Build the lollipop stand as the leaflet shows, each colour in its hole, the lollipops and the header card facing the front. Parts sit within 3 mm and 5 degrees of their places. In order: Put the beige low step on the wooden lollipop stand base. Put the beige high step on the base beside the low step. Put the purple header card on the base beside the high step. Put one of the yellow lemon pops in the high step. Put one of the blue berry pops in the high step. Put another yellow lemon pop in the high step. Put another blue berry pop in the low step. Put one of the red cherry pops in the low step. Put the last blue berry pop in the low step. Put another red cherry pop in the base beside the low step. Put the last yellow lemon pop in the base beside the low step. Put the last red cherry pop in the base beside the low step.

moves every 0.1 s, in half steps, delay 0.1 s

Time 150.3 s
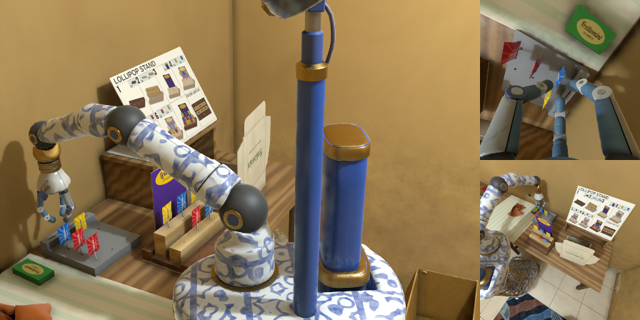C525 R371723635505600501415504553026t500479647i518511647m482511646e437636591

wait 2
R506510499
R506520499500498500500
R506536499
R506544499502500500500
R506540499502500500500
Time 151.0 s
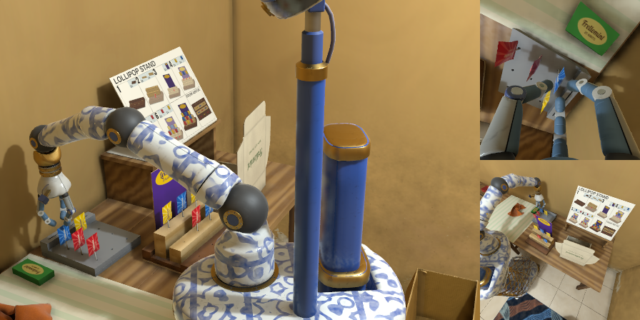C525 R371729635505600501415504552026t500479647i518511647m482511646e436639591

R504526499
R506514499
hold
hold
Rt500504500i498498500m501499501
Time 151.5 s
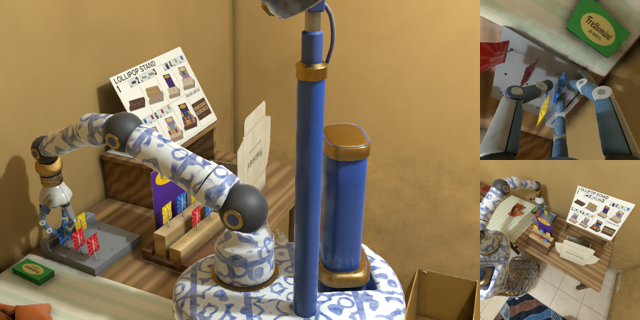C525 R371734636505600502415504552026t500479647i518511647m482511646e435641591

Rt500506500i496497500m503498501
Rt500506500i496497500m504498500
Rt500506500i495497500m505497500
Rt500506500i495497500m505497500
Rt500506500i495497500m505497500
